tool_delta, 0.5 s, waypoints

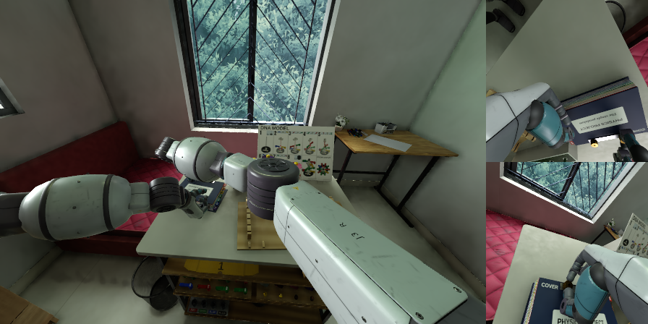R -234 517 667, 0 100 1, 57 -1 82, 4, tips 23 41 133, 26 77 135, 9 54 85. L -167 496 522, 25 25 94, -19 -94 30, 0, tips 22 -43 153, 24 -73 155, 9 -54 93. Base. Head 0 32. Camera 572, 0 53 85, 100 0 0

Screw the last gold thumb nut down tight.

R502505502501499398502t500498499i500502499m500500500 L502493502500500500508t500500500i498484502m500500500 B500500500 E500501
